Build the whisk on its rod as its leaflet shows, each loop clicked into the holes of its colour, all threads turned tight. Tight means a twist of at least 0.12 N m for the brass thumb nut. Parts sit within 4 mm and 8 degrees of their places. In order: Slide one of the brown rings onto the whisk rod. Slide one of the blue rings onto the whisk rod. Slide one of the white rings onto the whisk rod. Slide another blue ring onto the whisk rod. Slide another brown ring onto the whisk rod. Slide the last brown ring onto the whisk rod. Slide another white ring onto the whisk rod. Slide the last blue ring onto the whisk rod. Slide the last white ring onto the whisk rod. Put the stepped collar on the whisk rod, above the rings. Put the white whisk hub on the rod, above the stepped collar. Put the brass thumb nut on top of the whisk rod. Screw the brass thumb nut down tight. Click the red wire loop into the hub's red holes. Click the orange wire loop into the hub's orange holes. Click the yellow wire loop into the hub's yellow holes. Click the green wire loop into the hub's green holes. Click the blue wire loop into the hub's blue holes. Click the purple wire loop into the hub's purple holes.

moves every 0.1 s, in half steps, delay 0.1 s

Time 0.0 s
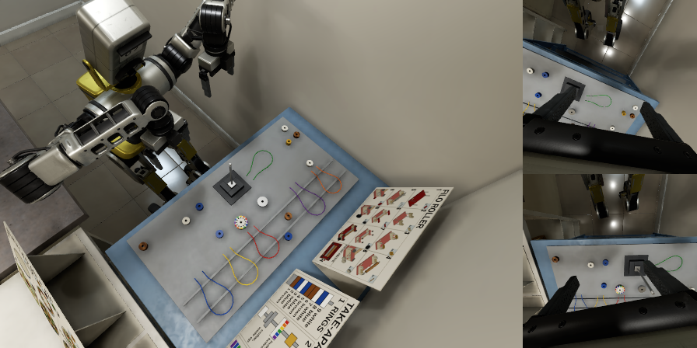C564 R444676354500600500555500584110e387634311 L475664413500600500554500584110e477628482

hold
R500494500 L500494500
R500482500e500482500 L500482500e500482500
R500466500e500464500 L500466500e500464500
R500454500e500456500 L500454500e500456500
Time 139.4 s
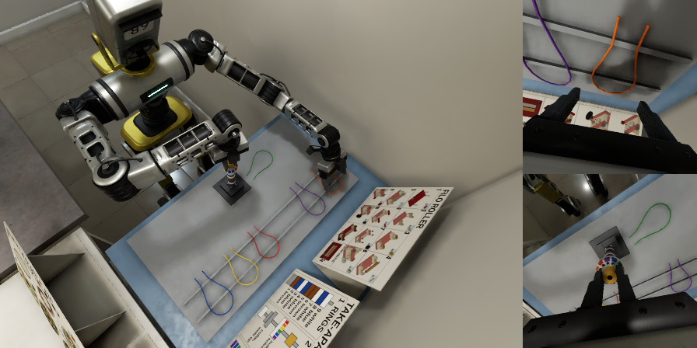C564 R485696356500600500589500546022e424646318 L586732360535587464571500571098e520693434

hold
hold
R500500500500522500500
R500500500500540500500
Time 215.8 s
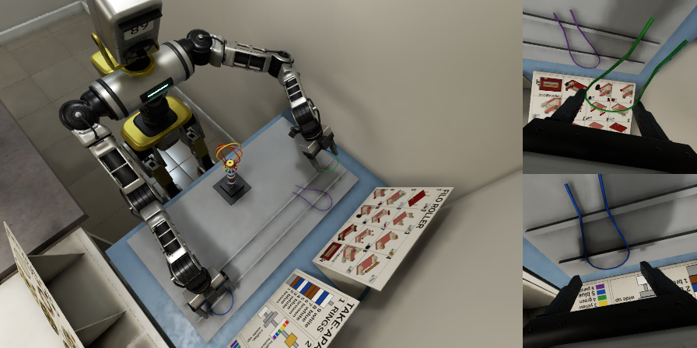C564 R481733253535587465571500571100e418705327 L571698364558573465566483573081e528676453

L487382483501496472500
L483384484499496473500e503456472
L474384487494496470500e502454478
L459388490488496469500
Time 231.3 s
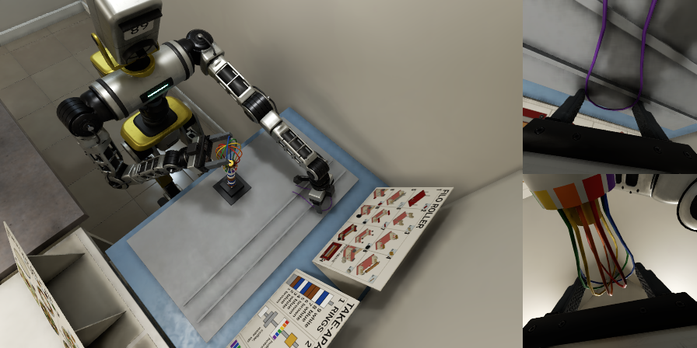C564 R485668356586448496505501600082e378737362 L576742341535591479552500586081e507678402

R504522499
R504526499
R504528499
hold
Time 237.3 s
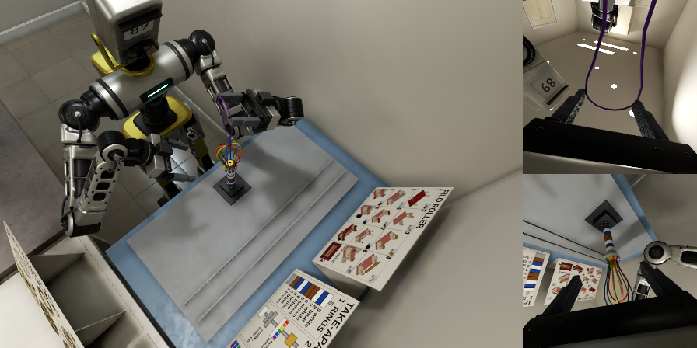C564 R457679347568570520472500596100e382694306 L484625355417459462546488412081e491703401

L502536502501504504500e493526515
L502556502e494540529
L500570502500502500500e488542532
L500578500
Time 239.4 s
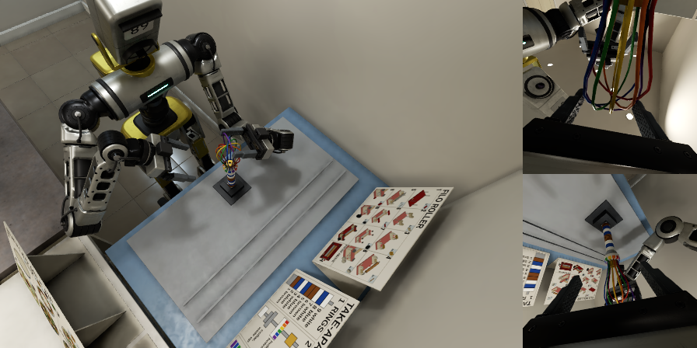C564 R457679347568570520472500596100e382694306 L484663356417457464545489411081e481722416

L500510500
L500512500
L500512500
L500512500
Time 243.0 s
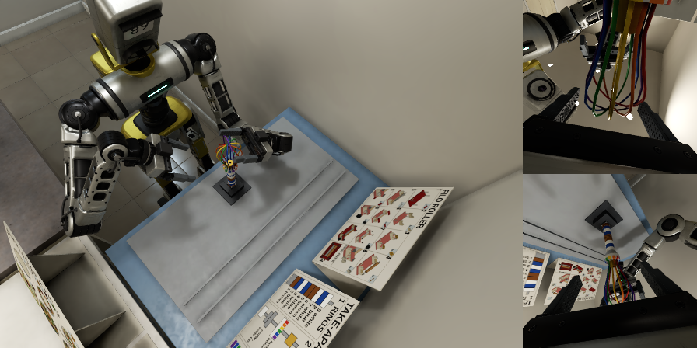C564 R456679347568570520472500596100e382694306 L484666356417457464545489411100e481723417

L554478527
L562478537
L561490555
L554504570e537502548
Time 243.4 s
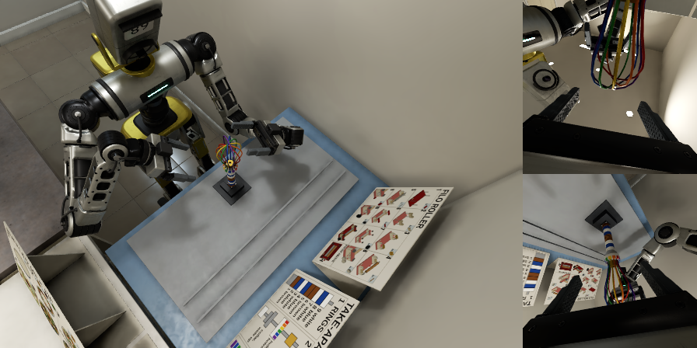C564 R456679347568570520472500596100e382694306 L496662363417457464545489411100e490720420

L548512579e536508564
L542516577
L531514559
L519510538
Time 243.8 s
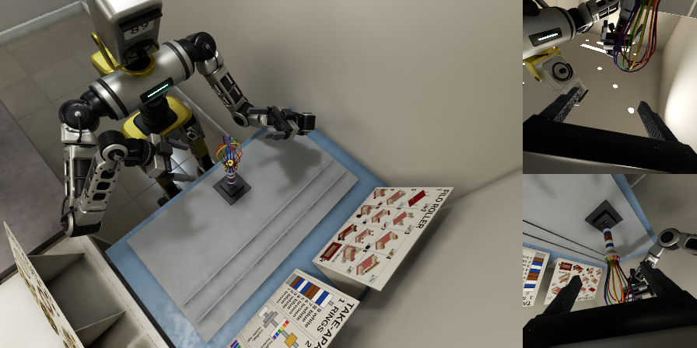C564 R457679347568570520472500596100e382694306 L507665380417457463545489411100e496721432

L508504520
L503502507
hold
hold
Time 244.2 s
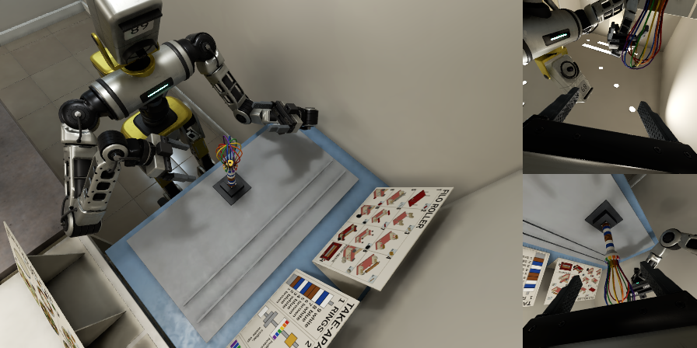C564 R456679347568570520472500596100e382694306 L508666384417457464545489411100e496721433

hold
hold
hold
hold
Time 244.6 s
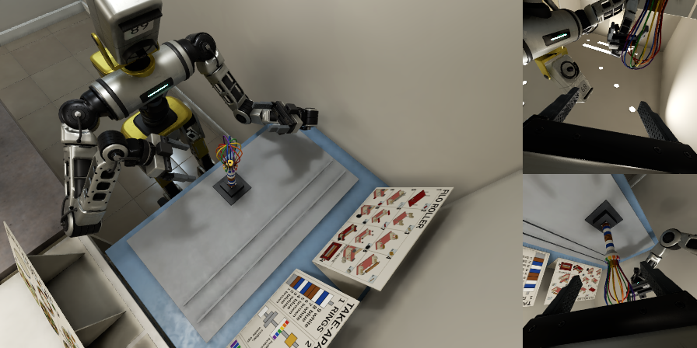C564 R457679347568570520472500596100e382694306 L508666383417457464545489411100e496721433

hold
hold
hold
hold
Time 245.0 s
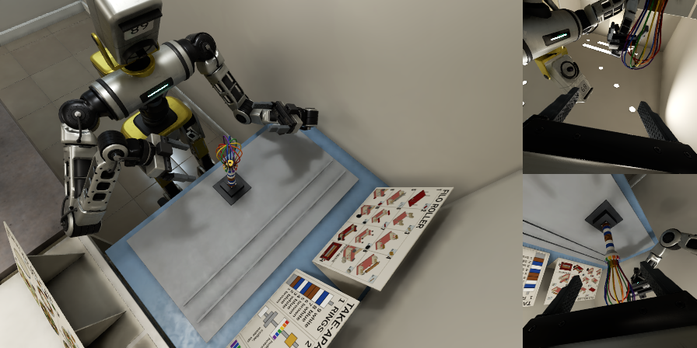C564 R457679347568570520472500596100e382694306 L508666383417457464545489411100e496721433

done
